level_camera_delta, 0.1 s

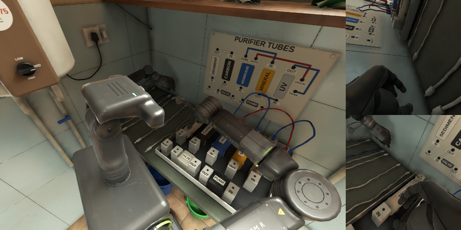R 78 493 517, -28 95 10, 31 0 95, 30, tips 15 24 124, 24 70 126, 7 69 125, -10 41 66, -21 39 60. L -11 588 980, 41 78 48, -83 10 56, 13, tips 15 -27 124, 15 -67 126, 7 -43 74, -10 -40 66, -21 -39 59. Base. Camera 1569, 0 65 76, 100 0 0

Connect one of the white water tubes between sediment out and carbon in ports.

R489540503500495502501t500499501i500500499m500500500r500500500l500500500 L478512516513510501501t500500500i500500500m500500499r500500500l500500500 B500500500
